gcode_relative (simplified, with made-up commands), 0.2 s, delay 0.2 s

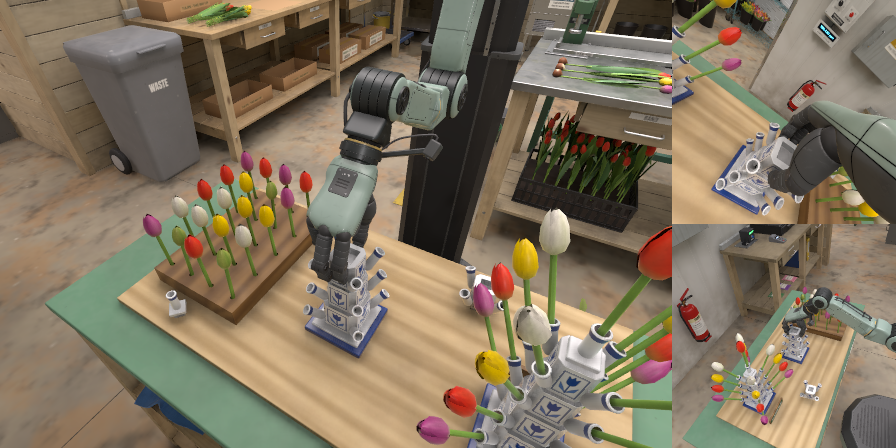R 642 -50 988, 0 -1 -100, 99 -13 0, 47, tips 19 23 149, 30 88 150, 8 89 150, -13 51 68. Camera 1029 113 1431, -68 -32 -66, -41 91 -2

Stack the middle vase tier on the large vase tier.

G91 G1 X0.0 Y0.0 Z0.0 A0.0 B0.0 C0.0 S27.3
M100 (thumb) -1.4 -9.2 1.5
M100 (index) 0.6 4.7 0.6
M100 (middle) 0.3 3.9 1.1
M100 (ring) 0.0 1.0 0.1
